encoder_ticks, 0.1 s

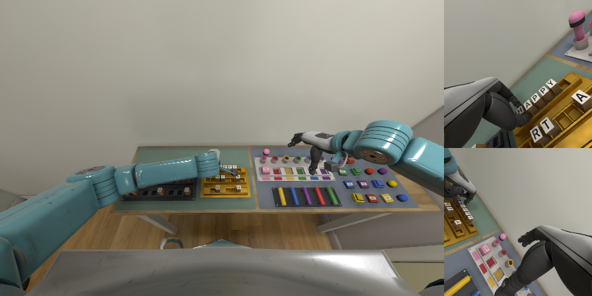R joints 27 70 -34 134 48 -66 39, 399 -272 202, 0 -1 -100, 96 30 0, 96, tips 15 -12 123, 21 106 124, 4 106 125. L joints 50 19 -83 98 12 -81 82, 445 30 52, 0 0 -100, -100 -1 0, 4, tips 16 -33 124, 16 -59 126, 7 -45 62. Torso joints 396. Base. Head 0 53. Camera 115 0 625, 61 0 -80, 0 -100 0
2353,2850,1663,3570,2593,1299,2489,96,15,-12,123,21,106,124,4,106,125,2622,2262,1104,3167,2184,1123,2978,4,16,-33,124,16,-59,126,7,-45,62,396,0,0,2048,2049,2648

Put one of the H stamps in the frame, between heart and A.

2353,2849,1663,3570,2593,1299,2489,96,15,-12,123,21,106,124,4,106,125,2622,2262,1104,3168,2184,1123,2978,5,16,-32,124,16,-61,126,7,-45,63,396,0,0,2048,2048,2648
